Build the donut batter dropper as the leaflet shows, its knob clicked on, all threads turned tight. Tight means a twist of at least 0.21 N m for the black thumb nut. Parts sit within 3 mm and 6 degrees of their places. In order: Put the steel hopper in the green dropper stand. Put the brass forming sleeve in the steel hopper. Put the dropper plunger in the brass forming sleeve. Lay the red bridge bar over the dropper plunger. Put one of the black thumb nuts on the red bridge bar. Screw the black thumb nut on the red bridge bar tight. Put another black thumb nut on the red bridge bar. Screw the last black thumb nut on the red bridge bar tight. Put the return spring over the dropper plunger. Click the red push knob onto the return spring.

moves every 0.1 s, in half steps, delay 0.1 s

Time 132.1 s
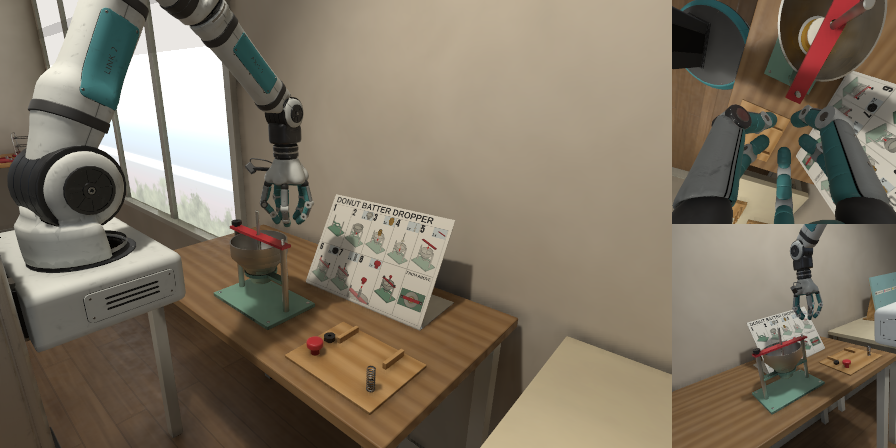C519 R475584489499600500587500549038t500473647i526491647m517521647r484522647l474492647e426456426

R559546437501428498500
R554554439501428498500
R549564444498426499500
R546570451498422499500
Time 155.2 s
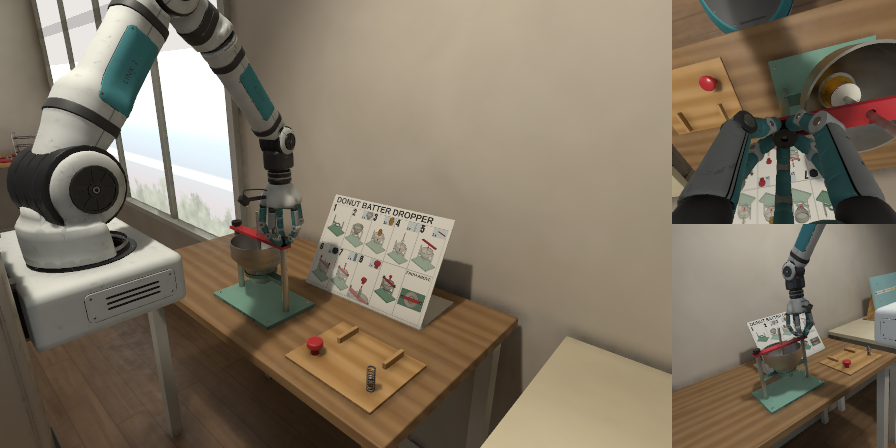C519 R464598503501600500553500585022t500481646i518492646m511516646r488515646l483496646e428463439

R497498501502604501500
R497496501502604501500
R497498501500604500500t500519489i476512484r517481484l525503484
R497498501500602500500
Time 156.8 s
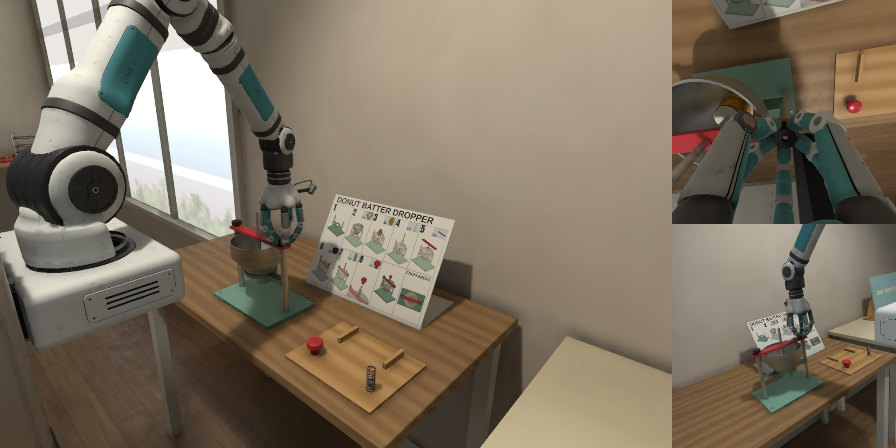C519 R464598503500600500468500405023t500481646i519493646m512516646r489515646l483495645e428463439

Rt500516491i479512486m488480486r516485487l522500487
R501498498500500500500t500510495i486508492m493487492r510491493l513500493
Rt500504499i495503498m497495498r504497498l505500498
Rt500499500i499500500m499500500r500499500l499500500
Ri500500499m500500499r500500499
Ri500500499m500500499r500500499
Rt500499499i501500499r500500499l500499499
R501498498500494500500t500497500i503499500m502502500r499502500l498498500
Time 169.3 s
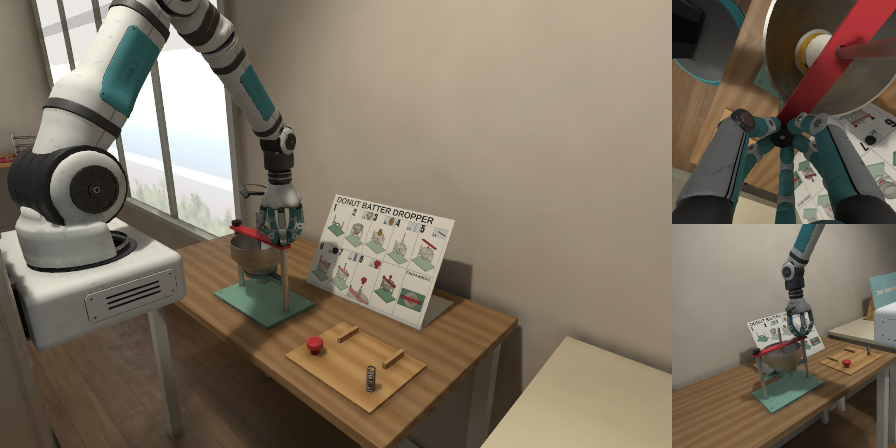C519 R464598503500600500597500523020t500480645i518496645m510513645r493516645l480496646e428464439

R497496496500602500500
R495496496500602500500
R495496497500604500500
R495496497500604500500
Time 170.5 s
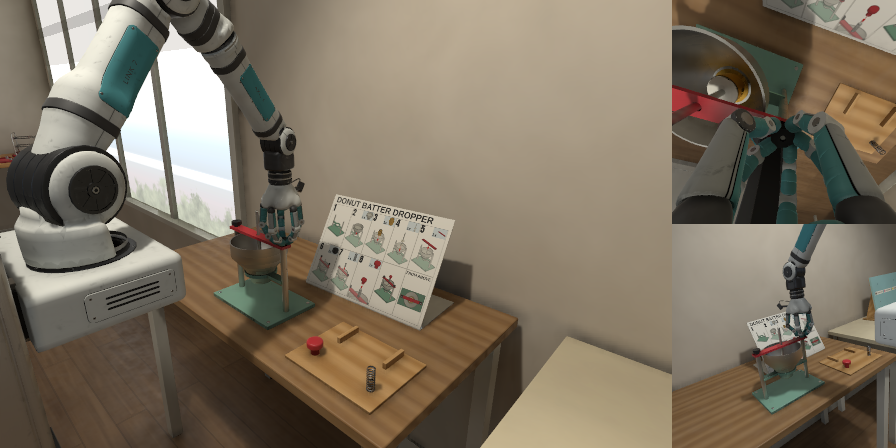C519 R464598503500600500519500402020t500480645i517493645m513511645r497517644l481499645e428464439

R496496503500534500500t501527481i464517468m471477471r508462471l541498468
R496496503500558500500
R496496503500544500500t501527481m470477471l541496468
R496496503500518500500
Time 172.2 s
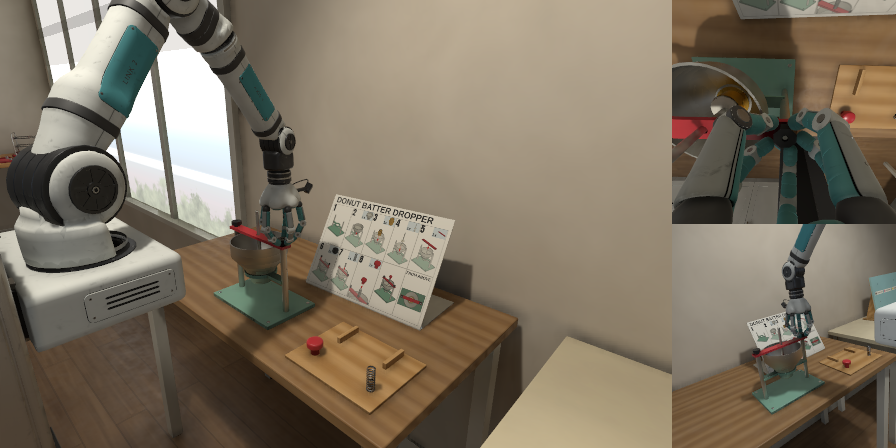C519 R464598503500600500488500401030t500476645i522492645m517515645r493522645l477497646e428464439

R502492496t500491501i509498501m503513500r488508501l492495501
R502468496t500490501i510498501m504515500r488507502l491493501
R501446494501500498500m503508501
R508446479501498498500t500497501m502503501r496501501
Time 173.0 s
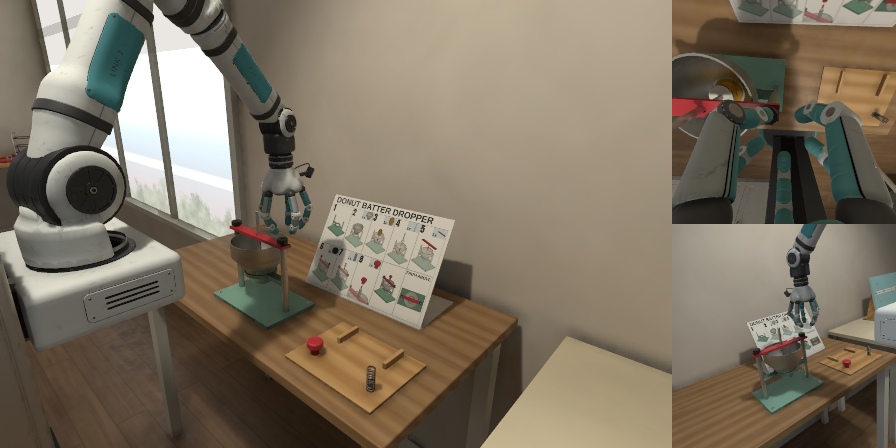C519 R470588493505600501501501400054t500465647i533489646m521529646r480528646l467490647e425456427

R556540398490424471500
R553544403483422472500
R549544412479428474500
R543540425477438478500
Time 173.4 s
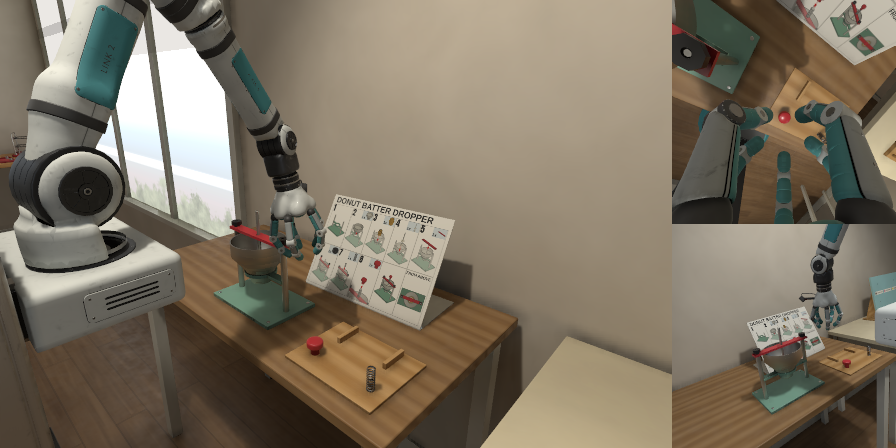C519 R483596472524597500552487416054t500465647i533489646m521528647r480528646l467489647e428456423

R536534435476448482500
R530532443475456483500
R530530448474458485500
R530532446473458487500
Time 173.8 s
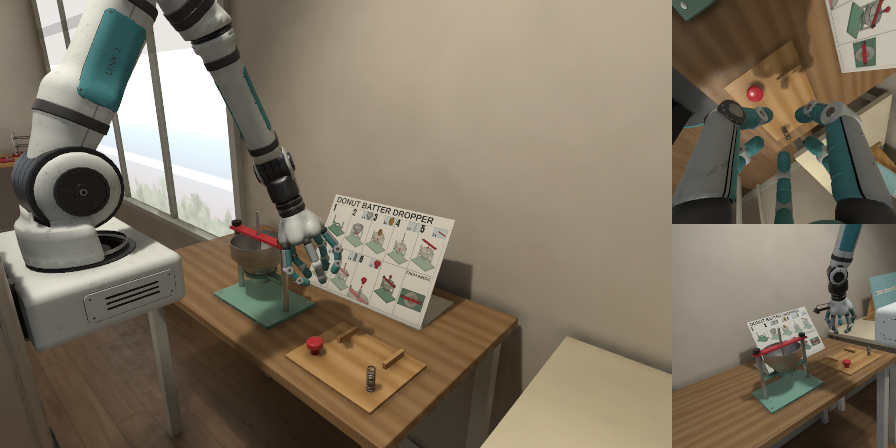C519 R491605457539592494578464449054t500465647i533489646m521528647r480528646l467489647e433458425

R535534441468456487500
R539544432459450489500
R544552428452446490500
R544558426451450492500
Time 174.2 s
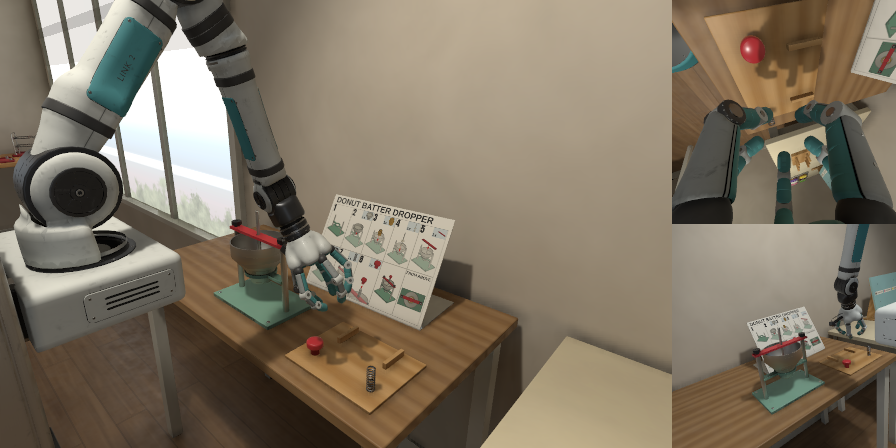C519 R499613444548587486586450487054t500465647i533489646m521528647r480528646l467489647e444465430

R543562430453458495500
R535558446466474497500
R524550463481488498500
R513534477
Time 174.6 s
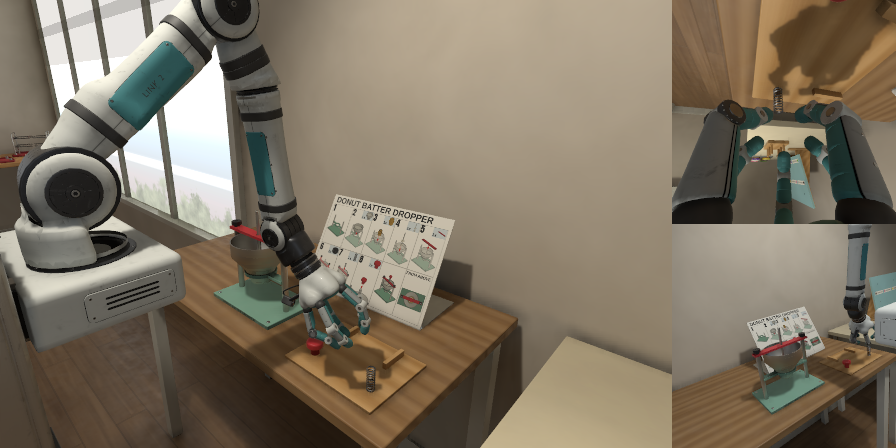C519 R508627430556579475583450525054t500465647i533489646m521528647r480528646l467489647e457478434

R507520490498500499500
R502508496
hold
R500498500500500500500
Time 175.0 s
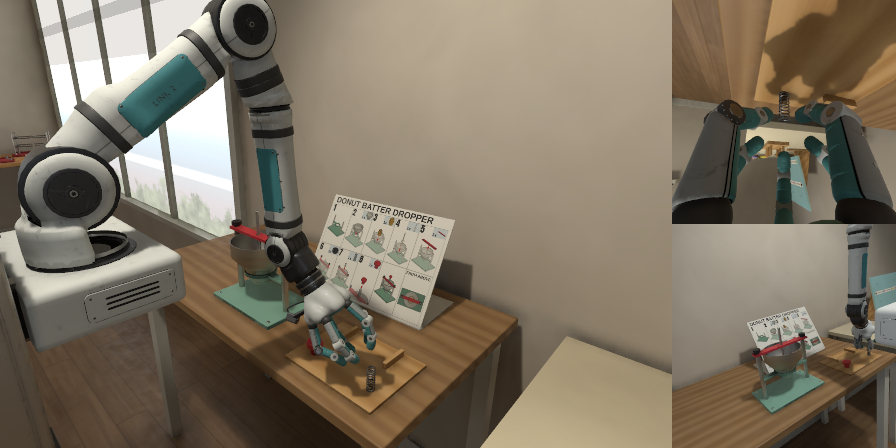C519 R509630429556579474583450526054t500465647i533489646m521528647r480528646l467489647e460481435

hold
hold
R507518495
R516536490500498500500
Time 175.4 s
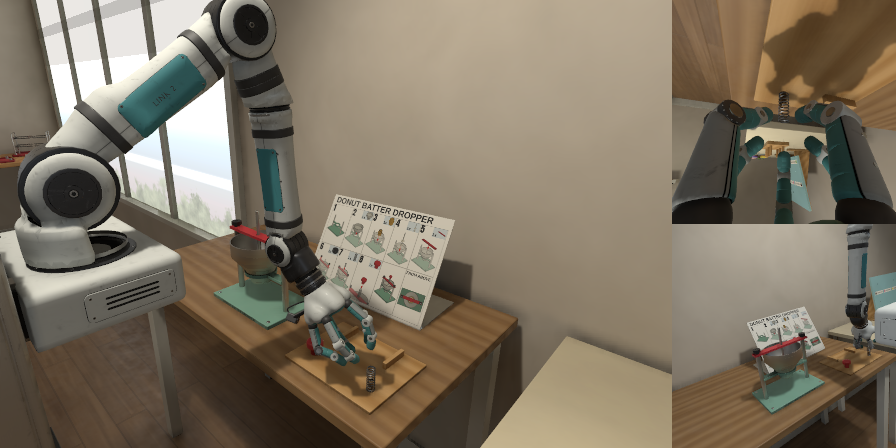C519 R509630429556579474583450526054t500465647i533489646m521528647r480528646l467489647e461482436

R519544489
R519540489
R514534489
R511526492
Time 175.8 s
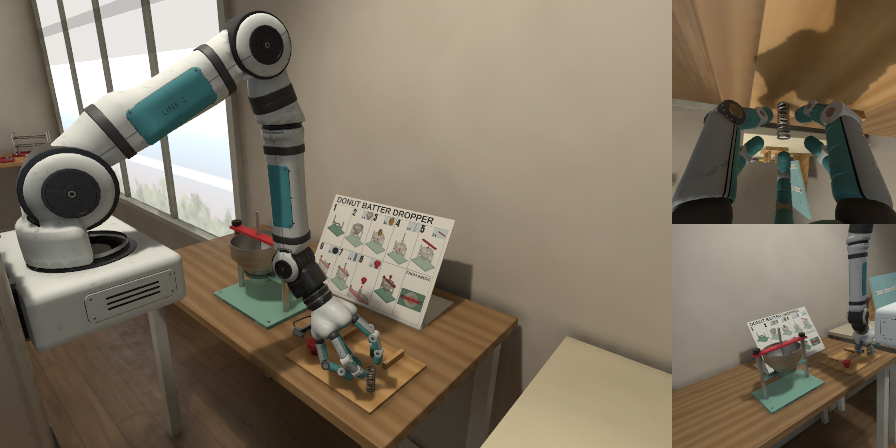C519 R514640427556579474583450526054t500465647i533489646m521528647r480528646l467489647e467490436

R506514496
hold
hold
hold
Rm495494501l507503501
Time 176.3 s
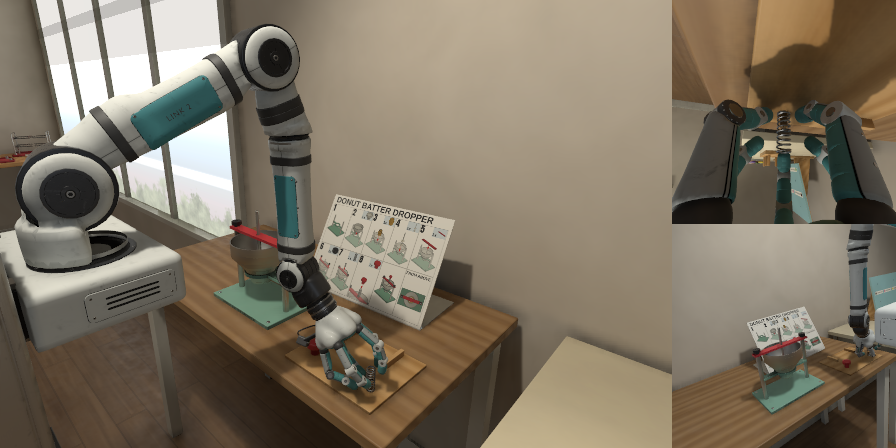C519 R515643427556579474582450526053t500465647i533489646m521528647r480528646l467489647e469492436

hold
Rm495494501l507503501
Rm495494501l508502501
Rm495494500l508502500
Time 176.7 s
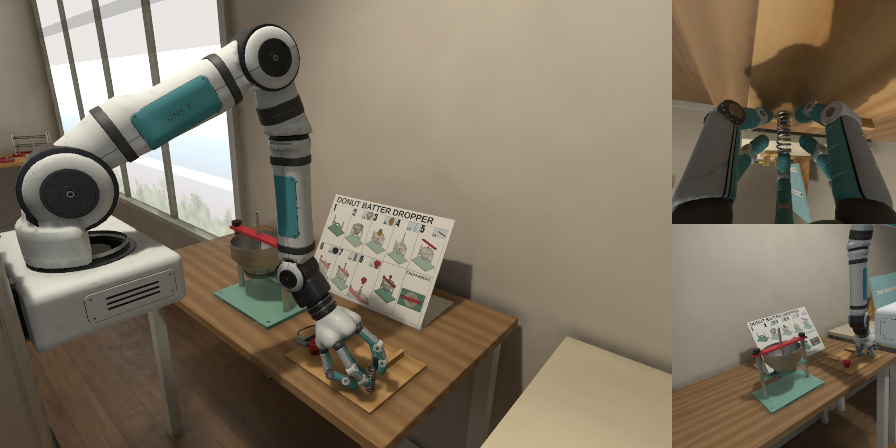C519 R515643427556579474582450526047t500465647i533489646m515521649r480528646l476492649e469492436

Rm495494500l508502500
Rm495492499l509503499
Rm495492498l509503498
Rm496494498
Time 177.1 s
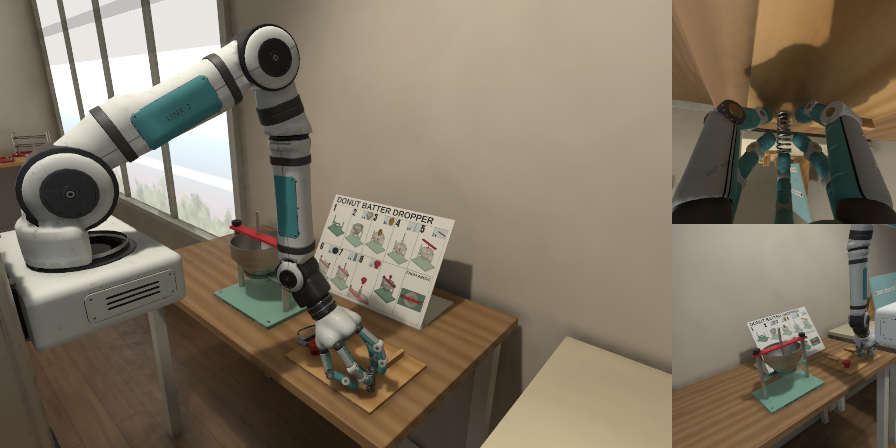C519 R515643427556579474582450526042t500465647i533489646m510514648r480528646l484495648e469492436

Rm495494497l507503497
Rm492491495l510504496
Rm491490494l512505495
R499496497m490490494l512506494
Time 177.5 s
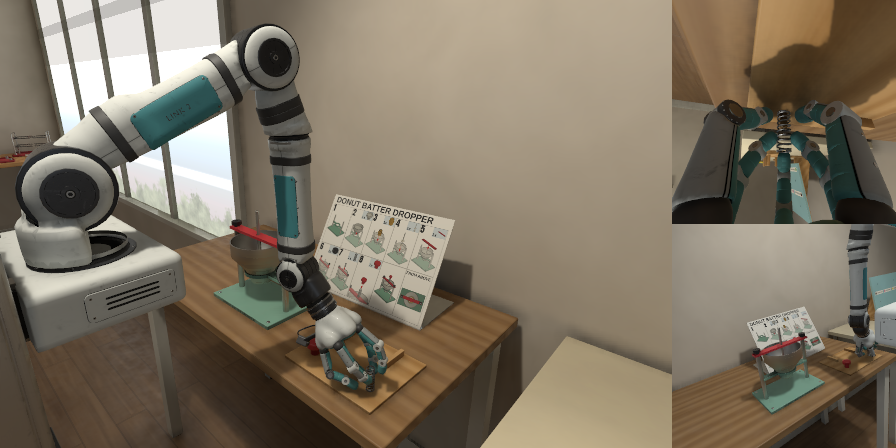C519 R515642427556579474582450526040t500465647i533489646m510512648r480528646l485494649e469492436

R499480497m488490493l514508492
R499462497m487490491l515509491
R499458497
R501464498
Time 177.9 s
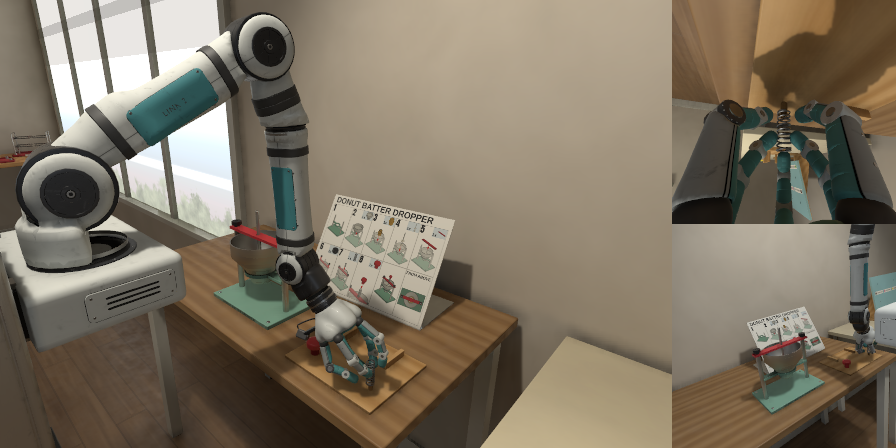C519 R515636427556579474582450526040t500465647i533489646m510511648r480528646l486494649e466486434

R500480500
hold
hold
hold
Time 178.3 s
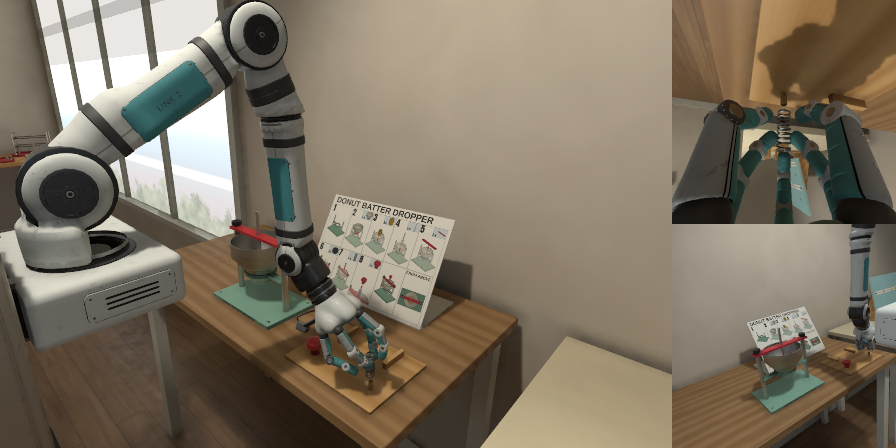C519 R515634427556579474583450526040t500465647i533489646m510511648r480528646l486494649e464484433

R489468510500496500500
R475438528500490500500
R459422549500482500500
R446422565500476500500
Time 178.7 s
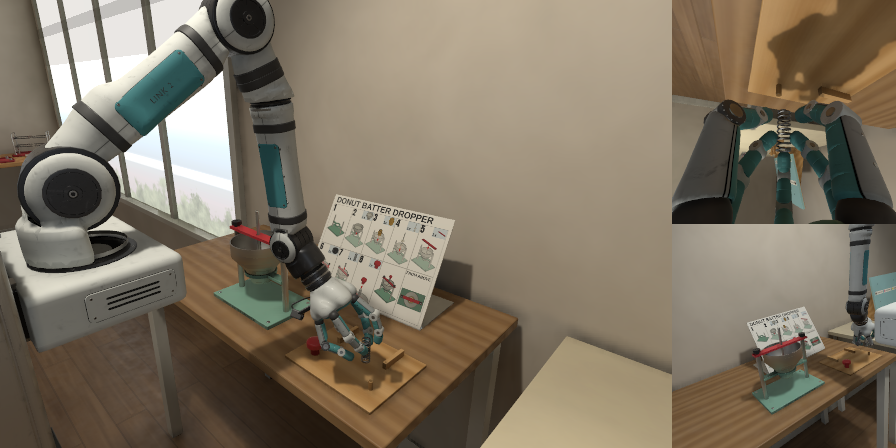C519 R508621435558579480579450535040t500465647i533489646m510511648r480528646l486494649e455475433

R440424573500472500500
R439430577498468499500
R438434579498466499500
R437436581500466500500
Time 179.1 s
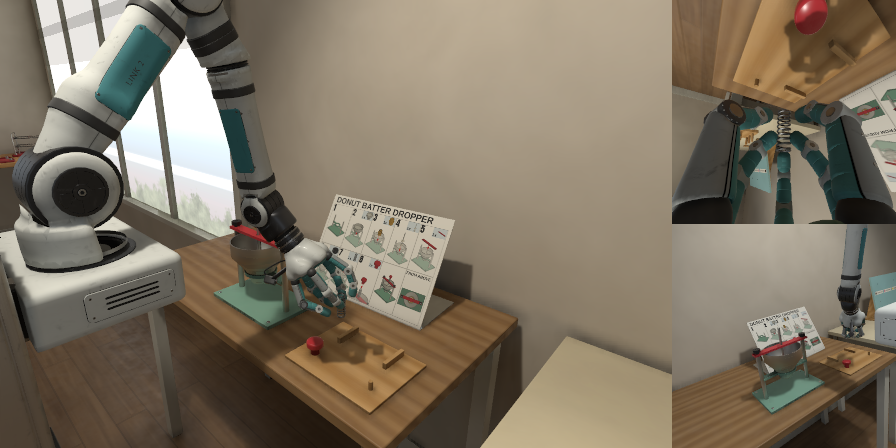C519 R495606453562578494568450553040t500465647i533489646m510511648r480528646l486494649e436462431

R435436580500464500500
R435438580500464500500
R436438582500464500500
R436440582499464502500
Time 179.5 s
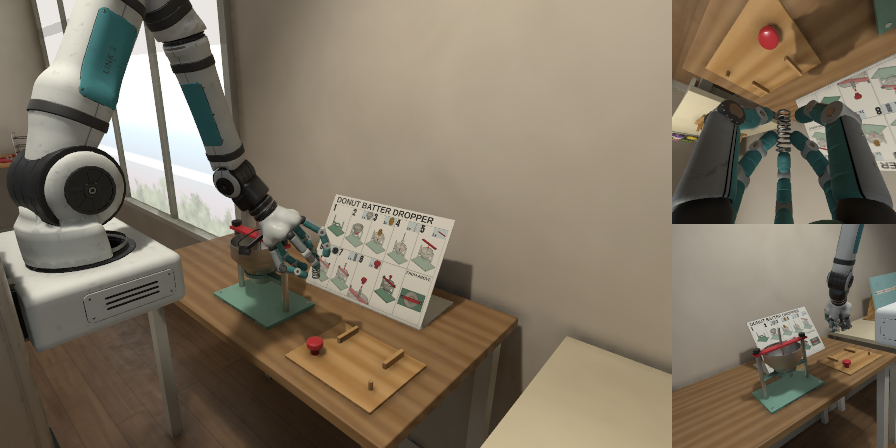C519 R480592472562578510551450570040t500465647i533489646m510511648r480528646l486494649e420454424

R436442582499464502500
R435442584502466501500
R435442584502466501500
R435444584500466500500
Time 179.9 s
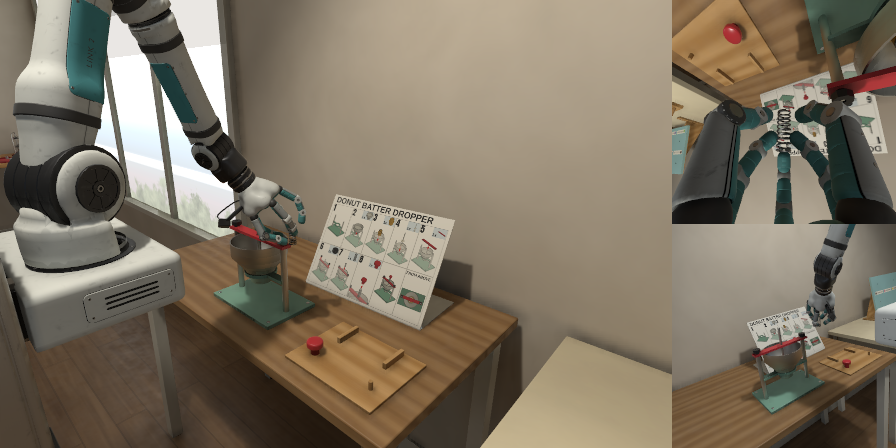C519 R467581489558578524534451580040t500465647i533489646m510511648r480528646l486494649e411450417

R435446584500466500500
R434450586500468500500
R437456585500472500500
R439466581502474501500
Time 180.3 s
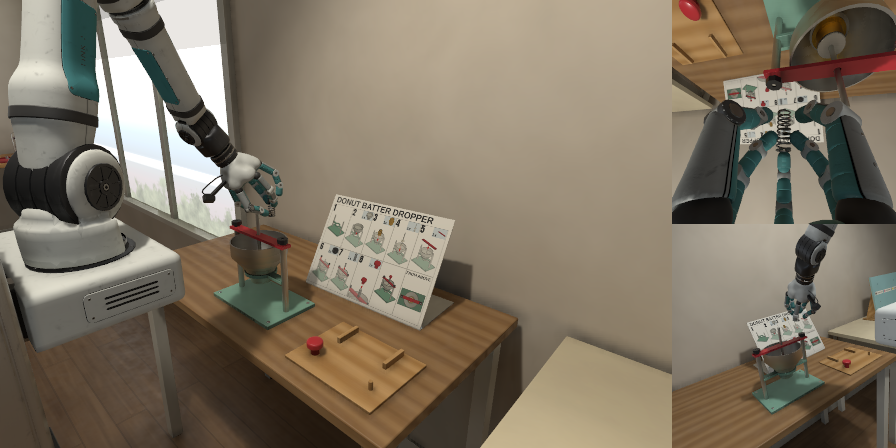C519 R452571508551578536514451586040t500465647i533489646m510511648r480528646l486494649e407450415

R447482568502478501500
R461500550500486500500
R480514528500492500500
R493520510
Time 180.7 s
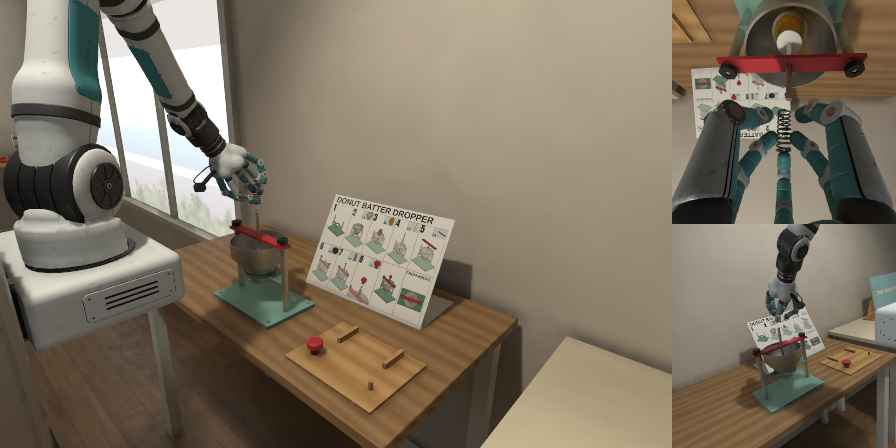C519 R443570521546578541504451587040t500465647i533489646m510511648r480528646l486494649e406451421

hold
R500502496
hold
hold
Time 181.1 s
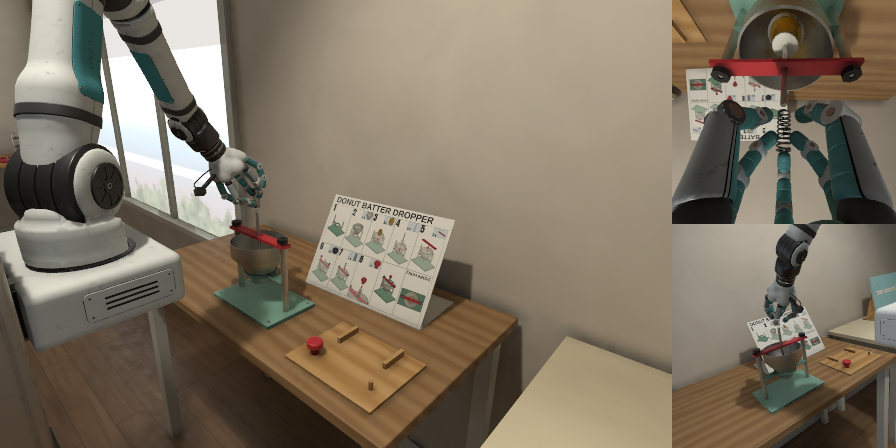C519 R443572521546578542504451587040t500465647i533489646m510511648r480528646l486494649e406452422

R500510496
R501518494502500501500
R501520494
R502520496
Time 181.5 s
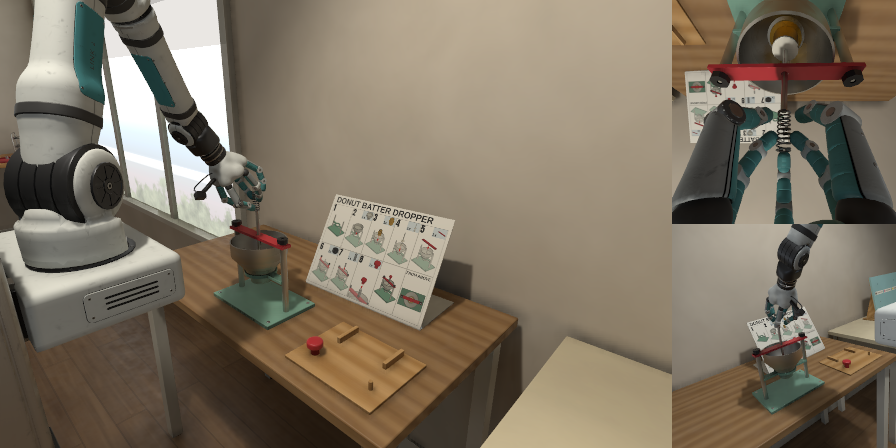C519 R443576520546578542504450587040t500465647i533489646m510511648r480528646l486494649e407452424

R501532498
R501544498
R499548497
R499548497
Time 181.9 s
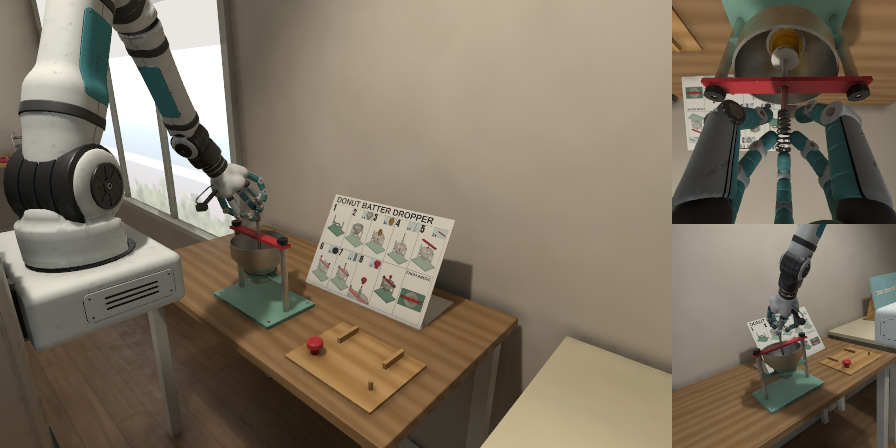C519 R443584521546578542504451587040t500465647i533489646m510511648r480528646l486494649e407455431

R499544497
R501536498
R499518497
hold
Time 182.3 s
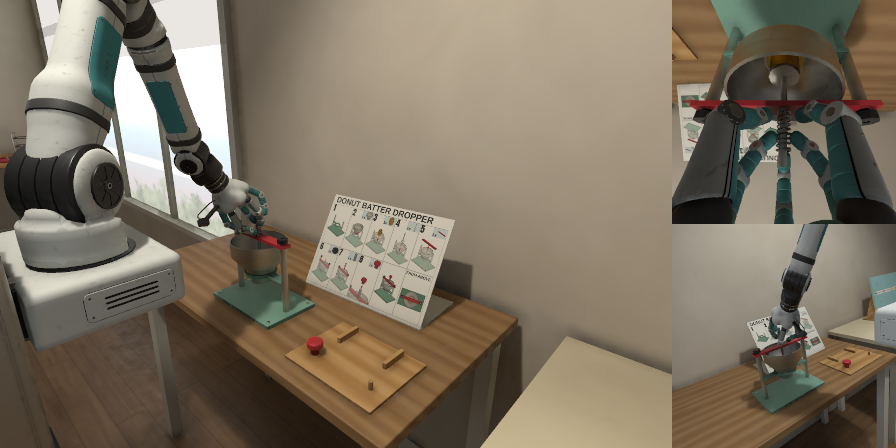C519 R443592521546578542504450587040t500465647i533489646m509512648r480528646l485494649e408458437

R500500496
R502500496
hold
Rm505506500l493498500
hold
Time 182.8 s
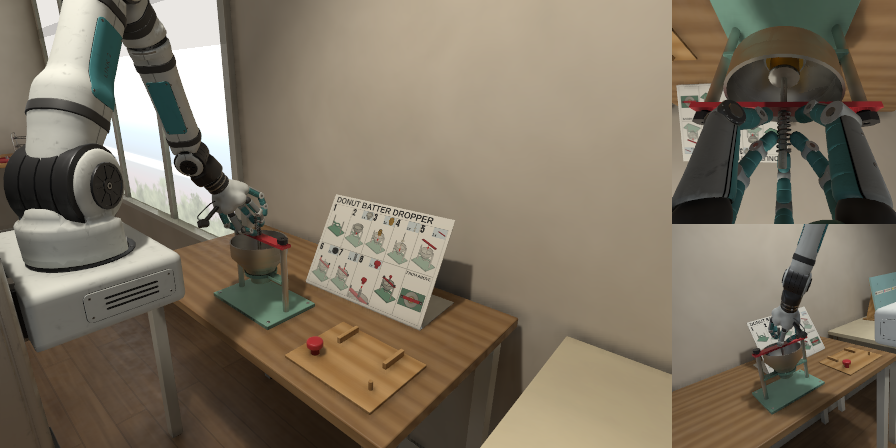C519 R443592521546578543504450587041t500465647i533489646m509512648r480528646l485495649e408458437

Rm505506500l493497500
Rm504507500l493497500
Rm504507499l493498499
Rm504507499l492498499
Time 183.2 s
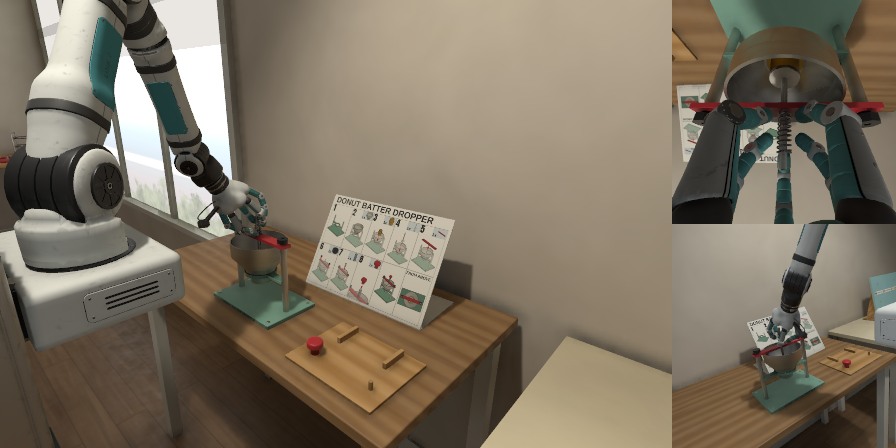C519 R443592521546578542504450587047t500465647i533489646m515521647r480528646l476492648e408459438

Rm505507499l492498499
Rm505507500l491498499
hold
Rl496499500
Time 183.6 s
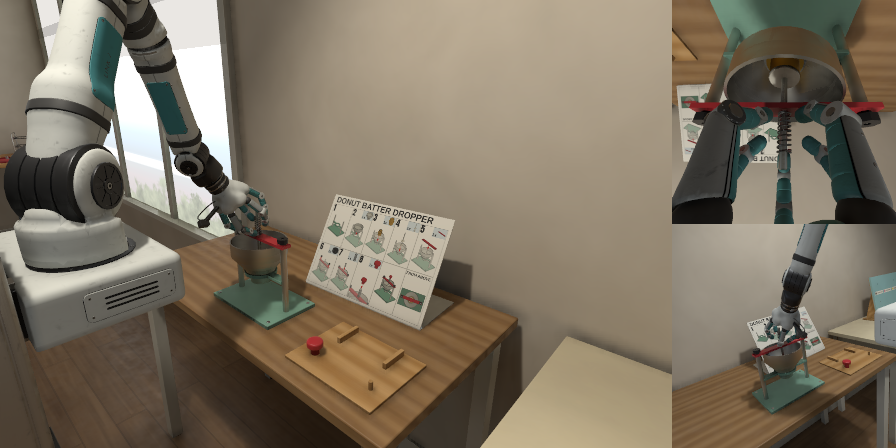C519 R443592521546578542504450587054t500465647i533489646m521529647r480528646l467490647e408458438

hold
hold
R492470489t500499500i501500500r499501500
R483442481
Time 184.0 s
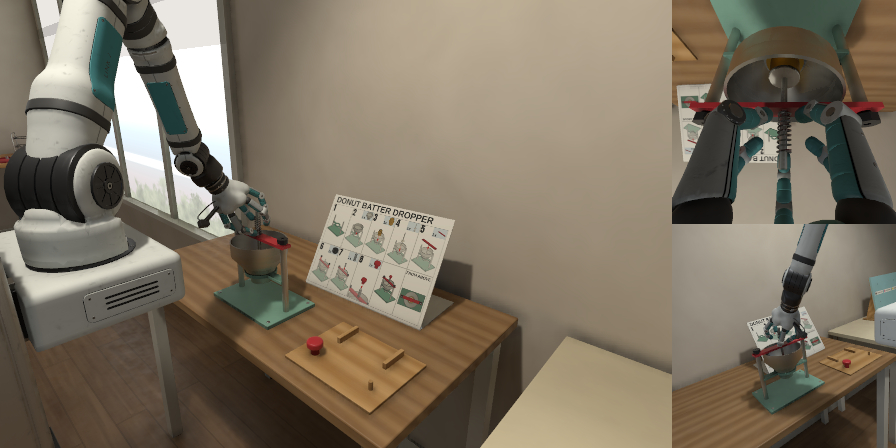C519 R442588520546578543504450587055t500465647i533489646m521530647r479528646l466489647e408457435

R481428475
R489432472500502500500m500499500
R509456462500510504500
R529486449502522510500
